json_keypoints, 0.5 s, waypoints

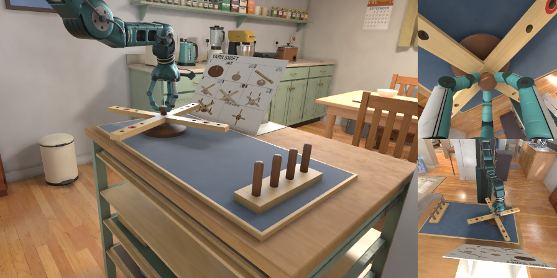R 556 182 97, -18 -13 -97, -78 -58 23, 30, tips 0 -24 152, 20 12 152, -20 11 152. Base. Camera 59 -661 332, 61 72 -34, 77 -63 4
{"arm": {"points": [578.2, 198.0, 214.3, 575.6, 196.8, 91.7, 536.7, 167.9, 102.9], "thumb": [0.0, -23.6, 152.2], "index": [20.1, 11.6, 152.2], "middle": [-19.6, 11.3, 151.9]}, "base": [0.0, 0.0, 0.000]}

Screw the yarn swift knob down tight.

{"arm": {"points": [579.2, 198.6, 214.5, 571.8, 193.3, 93.5, 542.6, 172.9, 101.7], "thumb": [0.0, -22.6, 151.5], "index": [18.9, 10.8, 151.9], "middle": [-18.5, 10.6, 151.3]}, "base": [-0.1, 0.0, 0.000]}
